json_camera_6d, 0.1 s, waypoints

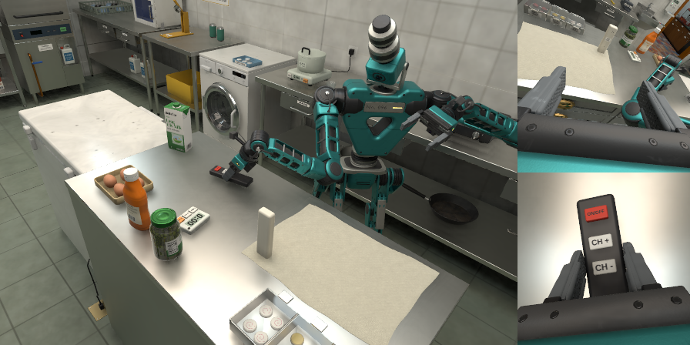R -106 4 1359, -52 53 67, 48 -46 74, 49. L 497 -116 1131, -82 49 -29, -57 -67 48, 94. Camera 789, 3 -83 -55
{"right": {"position": [-0.106, 0.004, 1.359], "rotation": [-0.701, -0.713, 0.012, 0.485, -0.464, 0.741], "gripper": 0.049}, "left": {"position": [0.497, -0.116, 1.131], "rotation": [-0.047, -0.560, -0.827, -0.567, -0.667, 0.484], "gripper": 0.094}}

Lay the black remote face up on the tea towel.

{"right": {"position": [-0.105, -0.019, 1.344], "rotation": [-0.702, -0.712, 0.010, 0.483, -0.465, 0.742], "gripper": 0.039}, "left": {"position": [0.498, -0.116, 1.132], "rotation": [-0.047, -0.560, -0.827, -0.566, -0.667, 0.484], "gripper": 0.094}}
